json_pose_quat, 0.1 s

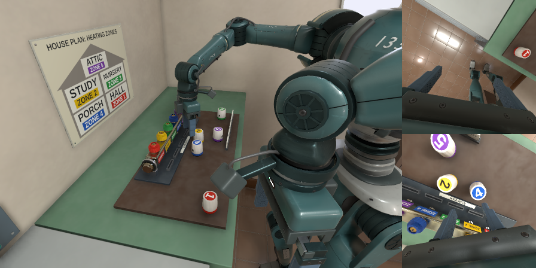R 486 -226 115, 0 -1 -100, -34 94 -1, 54. L 370 270 236, 0 0 -100, 0 -100 0, 110. Base. Camera 488 437 520, -6 -84 -54, -100 7 0
{"right": {"position": [0.486, -0.226, 0.115], "rotation": [0.001, 0.174, -0.985, 0.005], "gripper": 0.054}, "left": {"position": [0.370, 0.270, 0.236], "rotation": [0.000, -1.000, 0.000, 0.000], "gripper": 0.110}, "base": [0.000, 0.000, 0.000]}

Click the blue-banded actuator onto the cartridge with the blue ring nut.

{"right": {"position": [0.468, -0.215, 0.107], "rotation": [0.001, 0.358, -0.934, 0.001]}}
